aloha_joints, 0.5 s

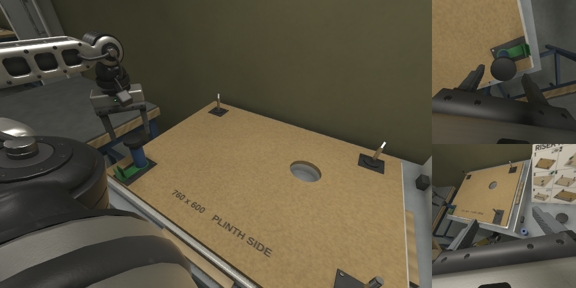R joints 91 108 -51 134 -45 66 0, 296 -259 1136, 52 62 -58, 63 -74 -22, 110. L joints 75 121 -76 111 -83 88 -118, 202 554 929, 1 2 -100, -95 32 0, 76. Torso joints 348. Base. Head 50 38. Camera 95 66 1234, 51 60 -62, 77 -64 0
[1.317, 2.110, -1.323, 1.943, -1.455, 1.543, -2.052, 0.69, 1.596, 1.893, -0.885, 2.337, -0.779, 1.151, -0.006, 1.00, 0.348, 0.000, 0.000, 0.000, 0.872, 0.664]

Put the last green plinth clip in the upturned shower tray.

[1.324, 2.123, -1.279, 1.785, -1.408, 1.608, -1.889, 0.69, 1.596, 1.890, -0.882, 2.335, -0.779, 1.154, -0.003, 1.00, 0.347, 0.000, 0.000, 0.000, 0.872, 0.664]
